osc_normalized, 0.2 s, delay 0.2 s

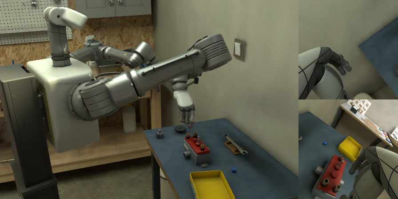R 499 -169 127, -2 -2 -100, -40 -92 3, 32, tips 14 16 125, 17 80 124, 7 47 80, -11 44 71. L 605 128 182, 0 0 -100, -95 31 0, 67, tips 12 -9 134, 26 -92 136, 6 -93 136, -11 -44 71. Base. Camera -232 -1016 692, 50 78 -37, 83 -55 -4

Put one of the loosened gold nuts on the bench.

[-0.001, -0.003, -0.019, -0.019, 0.013, -0.491, 0.70, 0.001, 0.010, -0.001, -0.001, -0.004, 0.000, 0.000, 0.000, 0.000, 0.000, 0.000, 0.000, 0.001, -0.003, 0.000, 0.000, 0.000, 0.000, -0.29, 0.000, 0.000, 0.000, 0.000, 0.000, 0.000, 0.000, 0.000, 0.000, 0.000, 0.000, 0.000, 0.000, 0.000, 0.000]
